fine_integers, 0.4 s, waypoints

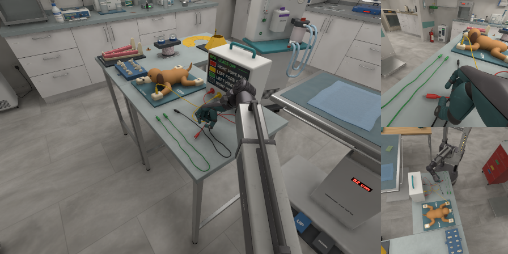R 640 99 892, -39 34 -86, 75 65 -9, 7, tips 17 29 104, 18 67 105, 6 36 87, -9 32 78, -18 32 70. Base. Camera 37 168 1438, 74 -2 -67, -3 -100 0
64005,9876,89200,-11127,-23634,-1943,722,1738,2914,10431,1758,6680,10543,648,3592,8672,-879,3157,7833,-1809,3208,7011,0,0,0

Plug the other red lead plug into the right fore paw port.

63337,10269,87409,-8745,-24810,-1791,790,1749,2826,10424,1728,6730,10534,643,3611,8699,-882,3141,7764,-1780,3223,7074,1,-11,5
